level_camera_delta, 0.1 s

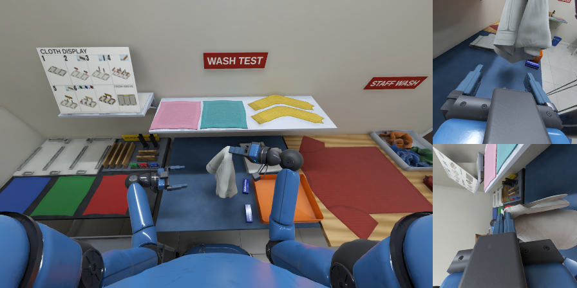R 70 490 375, -80 37 47, 50 84 19, 5. L -170 680 351, 92 29 26, 26 4 -97, 92. Base. Head 0 50. Camera 1688, 0 77 64, 100 0 0

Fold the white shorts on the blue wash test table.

R501500492498485502495 L500505500500500499500 B500500500
